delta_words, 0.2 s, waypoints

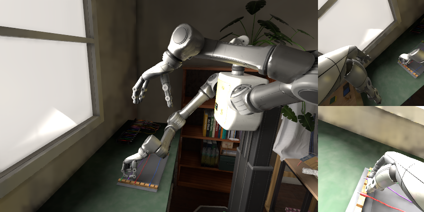R -153 677 859, -8 95 -29, -97 0 26, 0, tips 18 43 122, 20 58 124, 7 48 70, -11 45 63. L -12 170 627, 0 100 0, 93 0 -37, 104, tips 9 10 133, 25 -112 135, 6 -113 135, -11 -113 131. Base. Camera 718, 1 29 96, 100 -2 0

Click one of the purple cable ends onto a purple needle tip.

R left 1 up 4 away 3t500504499i501496498m500499500r500499500 L right 0 tipaway 0 B500500500
